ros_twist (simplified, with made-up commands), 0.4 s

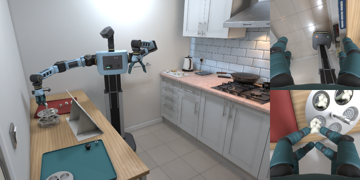R 424 -637 168, 0 2 -100, 100 6 0, 18, tips 19 -17 131, 19 17 131, -19 7 127, -19 -9 128. L 514 161 408, 0 0 -100, 0 -100 0, 112, tips 19 66 131, 19 -66 131, -19 -66 131, -19 66 131. Base. Camera 1960 -152 760, -93 19 -33, 21 98 -3

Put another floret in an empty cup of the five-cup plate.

right_twist: {linear: {x: 0.002, y: -0.002, z: 0.000}, angular: {x: -0.02, y: 0.02, z: -0.06}}
right_gripper: {position: 0.004}
right_thumb: {thumb_x: 0.000, thumb_y: 0.000, thumb_z: 0.000}
right_index: {index_x: 0.000, index_y: 0.000, index_z: 0.000}
right_middle: {middle_x: 0.000, middle_y: 0.000, middle_z: 0.000}
right_ring: {ring_x: 0.000, ring_y: 0.000, ring_z: 0.000}
left_twist: {linear: {x: -0.001, y: 0.000, z: 0.000}, angular: {x: 0.00, y: 0.00, z: 0.00}}
left_gripper: {position: 0.112}
left_thumb: {thumb_x: 0.000, thumb_y: 0.000, thumb_z: 0.000}
left_index: {index_x: 0.000, index_y: 0.000, index_z: 0.000}
left_middle: {middle_x: 0.000, middle_y: 0.000, middle_z: 0.000}
left_ring: {ring_x: 0.000, ring_y: 0.000, ring_z: 0.000}
cmd_vel: {linear: {x: 0.000, y: 0.000}, angular: {z: 0.000}}
